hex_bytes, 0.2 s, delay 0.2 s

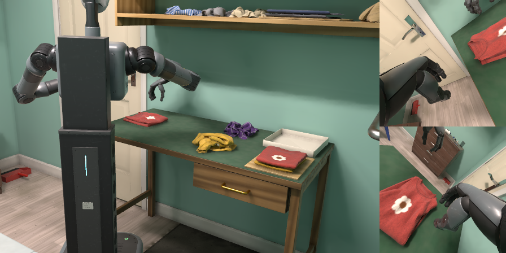R -185 509 2250, 0 100 1, -92 0 38, 44, tips 17 17 123, 26 77 125, 6 78 124, -15 78 121. L -521 512 2171, 0 100 0, -34 0 -94, 34, tips 16 -22 124, 26 -72 124, 6 -72 125, -15 -72 121. Base. Camera 637, 1 29 96, 100 -3 0

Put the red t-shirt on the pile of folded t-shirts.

7F87227FA80181984B88E8008008008008008008008008008008008008A079B80481A7F0863A3B800800800800800800800800800800800800800800850
